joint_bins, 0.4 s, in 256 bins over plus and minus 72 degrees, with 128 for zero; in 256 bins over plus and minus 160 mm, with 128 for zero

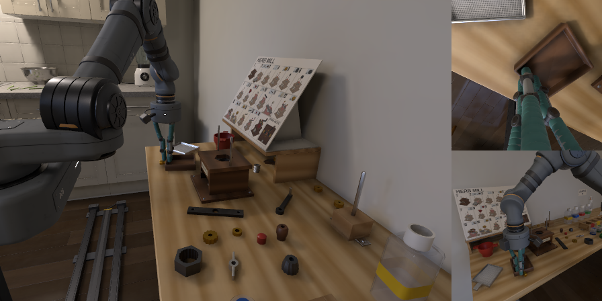R joints 2 -68 45 91 -13 52 -28, 384 374 25, -1 0 -100, 98 -18 -1, 10. Torso joints 724. Base. Camera 304 -489 381, 31 88 -36, 95 -31 4

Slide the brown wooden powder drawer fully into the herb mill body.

127 129 121 129 126 136 126 0 128 128 128 128
